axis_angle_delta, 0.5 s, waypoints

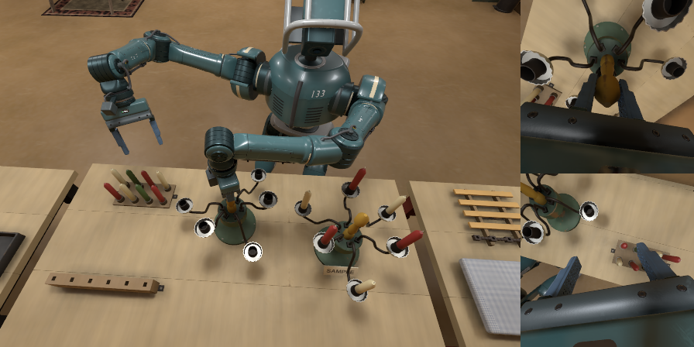R 485 -356 313, 30 31 -90, 72 -70 0, 85. L 497 -81 244, 0 0 -100, 74 67 0, 31. Base. Camera 781 126 846, -52 -20 -83, -38 93 1

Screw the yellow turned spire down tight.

right position: 0.0 0.0 0.0
left position: 0.0 0.0 -0.1; rotation: 0.02 0.02 1.00 0.9; gripper: 4.2
base: 0.0 0.0 0.0
